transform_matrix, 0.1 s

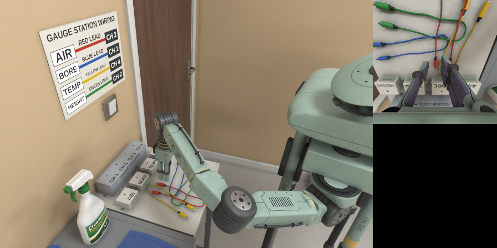R 366 -546 77, 1 -5 -100, 97 24 0, 28. Base. Camera 933 -78 780, -70 -46 -54, -55 83 0
matrix: -0.245 0.970 0.008 0.366 0.969 0.245 -0.045 -0.546 -0.046 -0.003 -0.999 0.077; gripper: 0.028
base: 0.000 0.000 0.000

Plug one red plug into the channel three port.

matrix: -0.253 0.967 0.003 0.367 0.967 0.253 -0.038 -0.550 -0.038 -0.006 -0.999 0.064; gripper: 0.018
